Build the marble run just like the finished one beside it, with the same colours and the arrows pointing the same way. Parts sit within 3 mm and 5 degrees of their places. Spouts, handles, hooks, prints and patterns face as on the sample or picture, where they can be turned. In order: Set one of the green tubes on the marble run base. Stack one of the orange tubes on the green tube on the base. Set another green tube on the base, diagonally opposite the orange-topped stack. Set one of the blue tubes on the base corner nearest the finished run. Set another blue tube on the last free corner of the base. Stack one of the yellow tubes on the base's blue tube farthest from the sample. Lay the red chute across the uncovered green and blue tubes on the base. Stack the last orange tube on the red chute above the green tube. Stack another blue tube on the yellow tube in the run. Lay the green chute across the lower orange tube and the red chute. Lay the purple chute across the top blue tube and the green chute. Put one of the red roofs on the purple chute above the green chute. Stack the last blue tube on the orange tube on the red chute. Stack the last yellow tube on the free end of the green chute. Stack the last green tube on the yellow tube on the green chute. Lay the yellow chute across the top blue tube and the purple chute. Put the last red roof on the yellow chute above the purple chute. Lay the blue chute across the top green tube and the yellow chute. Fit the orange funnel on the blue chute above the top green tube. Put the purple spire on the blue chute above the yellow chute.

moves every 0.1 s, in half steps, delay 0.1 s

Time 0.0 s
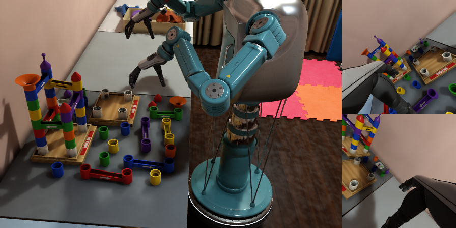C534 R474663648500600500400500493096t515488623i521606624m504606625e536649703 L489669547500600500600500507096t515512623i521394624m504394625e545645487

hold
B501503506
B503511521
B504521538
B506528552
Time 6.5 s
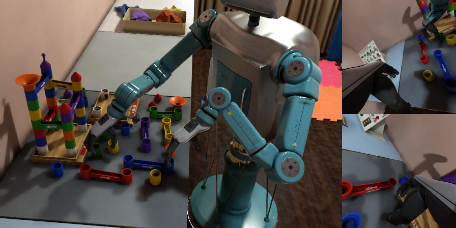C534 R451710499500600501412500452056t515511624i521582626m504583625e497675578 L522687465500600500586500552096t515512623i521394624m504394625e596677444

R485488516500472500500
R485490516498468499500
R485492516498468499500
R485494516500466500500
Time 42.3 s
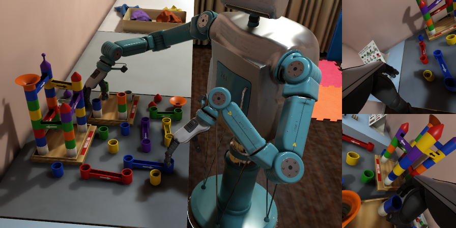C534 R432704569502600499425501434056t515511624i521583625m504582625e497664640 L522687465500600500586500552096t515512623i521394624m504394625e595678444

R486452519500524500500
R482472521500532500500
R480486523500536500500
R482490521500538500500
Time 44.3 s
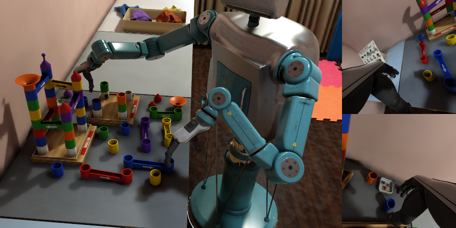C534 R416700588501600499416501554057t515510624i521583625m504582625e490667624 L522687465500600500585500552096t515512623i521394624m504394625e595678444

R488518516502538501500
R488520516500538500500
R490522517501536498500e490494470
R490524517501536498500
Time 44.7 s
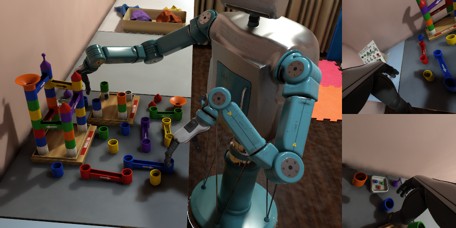C534 R414704591500600499434501575057t515510624i521583625m504582625e489668617 L522687465500600500585500552096t515512623i521394624m504394625e595678444

R491524516502532501500
R493522510500526500500
R495516506500518500500
R498512503500512500500
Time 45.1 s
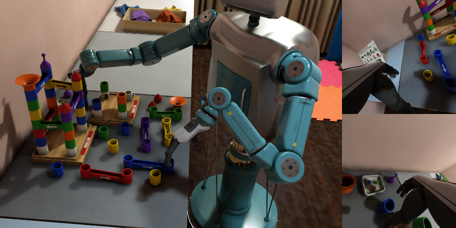C534 R412709594501600500451501587057t515510624i521583625m504582625e487667611 L522687465500600500585500552096t515512623i521394624m504394625e595677444

R499510502502506501500
hold
R500502500500502500500
hold
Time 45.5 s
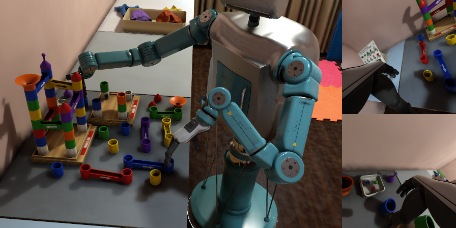C534 R412711594500600500455500589057t515510624i521583625m504582625e487667609 L522687465500600500586500552096t515512623i521394624m504394625e595677444

hold
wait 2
R500518500t500506500i500495500m501495500
R503534500499498502500
R503544500i500495500
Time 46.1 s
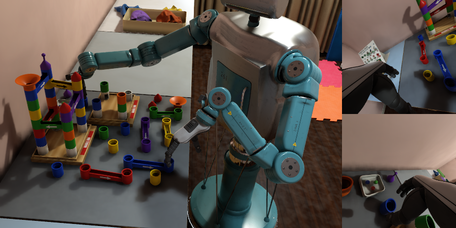C534 R412712594500600500456500590055t515511624i521582625m504582625e487667608 L522687465500600500586500552096t515512623i521394624m504394625e595677444

R502542501t500504500i500495500m500495500
R500534500t500504500i500495500
R500526500t500504500i500495500m500496500
R500514500t500504500i500495500m500496500
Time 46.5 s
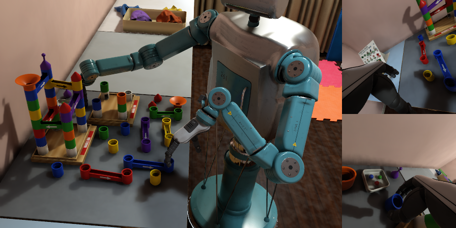C534 R412720594500600499455500589042t515518624i521575625m504575625e488670607 L522687465500600500585500552096t515512623i521394624m504394625e595677444

R500506500t500504500i500495500m500496500
R500502500t500504500i500495500m500496500
Rt500499500i500499500m500496500
Rm500496500
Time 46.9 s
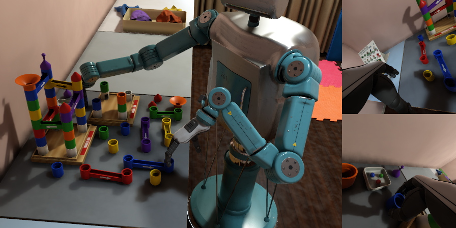C534 R412722594500600499455500589034t515521624i521570626m504570625e489670607 L522687465500600500586500552096t515512623i521394624m504394625e595677444

Rm500496500
Rt500505499i500497499m499500500
R500490500t501510499i500494499
R500470500
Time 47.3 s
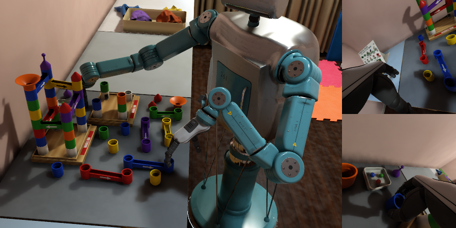C534 R412722594500600499455500589034t515519624i521570625m504567625e489670607 L522687465500600500586500552096t515512623i521394624m504394625e595677444

R500446500500498500500m501498499
R503426500500494500500t500507499i499493499
R508418496500486500500i499493498
R515420494500476500500t500509498i499492498m500497499e497484540
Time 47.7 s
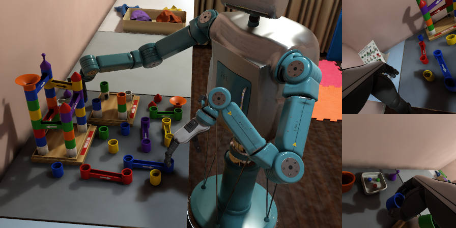C534 R412712594499600499453500588032t515522624i522570626m504569625e488669610 L522687465500600500586500552096t515512623i521394624m504394625e595677444

R520428490501470498500t501511498i500491498e499484544
R522436484501466498500t501513497m500496499
R524446475498466499500t502515497i499490498
R525454466498466499500i499489497
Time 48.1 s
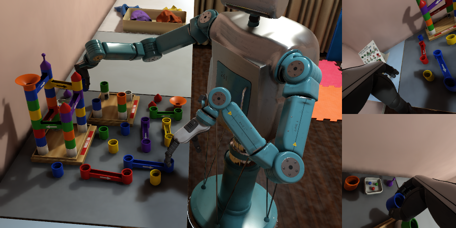C534 R416697592500600500436500577031t515522624i522569625m504568625e487666618 L522687465500600500586500552096t515512623i521394624m504394625e596678444

R527460458500466500500
R530464450500466500500
R531468448498470499500
R530470453498476499500
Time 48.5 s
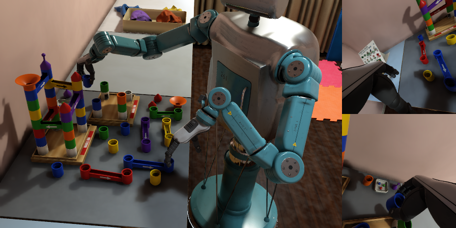C534 R422688583499600500419500559031t515522624i521569625m504568625e488665621 L522687465500600500585500552096t515512623i521394624m504394625e595678444

R522478467500486500500
R509490484500494500500
hold
hold
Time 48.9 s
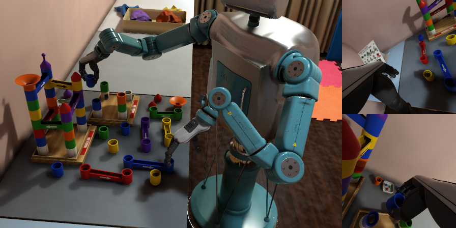C534 R427683576500600499413500548031t515522624i521569625m504568625e487665619 L522687465500600500586500552096t515512623i521394624m504394625e595678444

hold
B500500499
B501503493
B503509481
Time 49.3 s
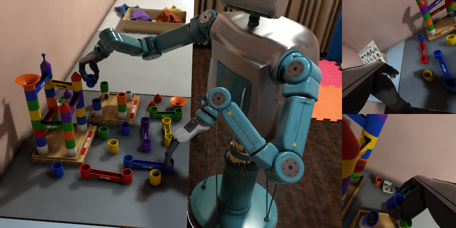C534 R427683576500600499413500549031t515522624i521569625m504568625e487665619 L522687465500600500586500552096t515512623i521394624m504394625e595678444

B505515468
B507520455
B509525445
B511529436
